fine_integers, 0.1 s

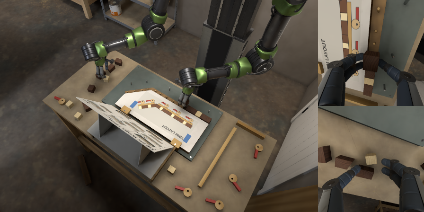R 397 -507 82, 1 0 -100, 91 40 1, 48, tips 0 -33 146, 12 32 146, -12 32 147. L 295 8 91, 19 -2 -98, -98 -2 -19, 28, tips 0 23 144, 12 -22 146, -12 -22 146. Base. Camera 907 288 1094, -42 -32 -85, -59 81 -1
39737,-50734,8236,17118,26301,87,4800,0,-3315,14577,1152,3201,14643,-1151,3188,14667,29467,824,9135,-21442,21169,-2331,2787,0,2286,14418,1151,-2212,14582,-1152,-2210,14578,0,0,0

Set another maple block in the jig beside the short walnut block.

39793,-50597,6317,16927,26405,0,4790,0,-3310,14581,1151,3172,14657,-1151,3139,14667,29610,857,7978,-21001,21415,-2115,1332,0,-273,13377,1151,124,13689,-1152,127,13685,-1,8,1
